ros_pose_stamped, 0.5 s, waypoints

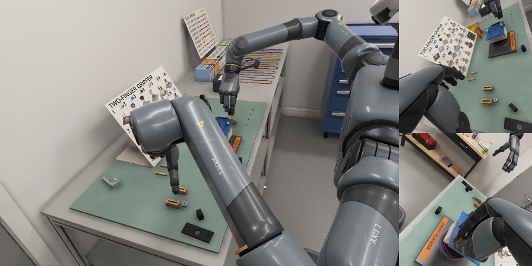R 521 -153 174, 1 4 -100, -12 99 4, 4, tips 18 36 123, 24 56 125, 6 56 124, -14 43 56. L 482 318 252, 0 1 -100, -70 71 0, 96, tips 17 22 117, 30 -115 118, 6 -116 119, -19 -116 116. Base. Camera 166 668 660, 45 -70 -55, -87 -48 -9
right_pose: {position: {x: 0.5213, y: -0.1528, z: 0.1742}, orientation: {x: -0.060, y: 0.998, z: 0.020, w: 0.008}}
right_gripper: {position: 0.0038}
right_thumb: {thumb_x: 0.0176, thumb_y: 0.0357, thumb_z: 0.1229}
right_index: {index_x: 0.0243, index_y: 0.0562, index_z: 0.1248}
right_middle: {middle_x: 0.0056, middle_y: 0.0557, middle_z: 0.1241}
right_ring: {ring_x: -0.0136, ring_y: 0.0430, ring_z: 0.0560}
left_pose: {position: {x: 0.4822, y: 0.3182, z: 0.2519}, orientation: {x: -0.378, y: 0.926, z: 0.002, w: 0.003}}
left_gripper: {position: 0.0960}
left_thumb: {thumb_x: 0.0168, thumb_y: 0.0215, thumb_z: 0.1168}
left_index: {index_x: 0.0301, index_y: -0.1154, index_z: 0.1181}
left_middle: {middle_x: 0.0056, middle_y: -0.1162, middle_z: 0.1192}
left_ring: {ring_x: -0.0189, ring_y: -0.1157, ring_z: 0.1156}
base: {forward: 0.0000, left: 0.0000, turn_left: 0.000}

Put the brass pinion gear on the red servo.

right_pose: {position: {x: 0.5490, y: -0.0942, z: 0.1740}, orientation: {x: -0.205, y: 0.979, z: 0.022, w: 0.006}}
right_gripper: {position: 0.0000}
right_thumb: {thumb_x: 0.0190, thumb_y: 0.0470, thumb_z: 0.1192}
right_index: {index_x: 0.0233, index_y: 0.0491, index_z: 0.1224}
right_middle: {middle_x: 0.0056, middle_y: 0.0510, middle_z: 0.1220}
right_ring: {ring_x: -0.0135, ring_y: 0.0430, ring_z: 0.0559}
left_pose: {position: {x: 0.4820, y: 0.3180, z: 0.2521}, orientation: {x: -0.377, y: 0.926, z: 0.002, w: 0.003}}
left_thumb: {thumb_x: 0.0170, thumb_y: 0.0217, thumb_z: 0.1170}
left_index: {index_x: 0.0300, index_y: -0.1154, index_z: 0.1182}
left_middle: {middle_x: 0.0056, middle_y: -0.1165, middle_z: 0.1192}
left_ring: {ring_x: -0.0192, ring_y: -0.1157, ring_z: 0.1155}
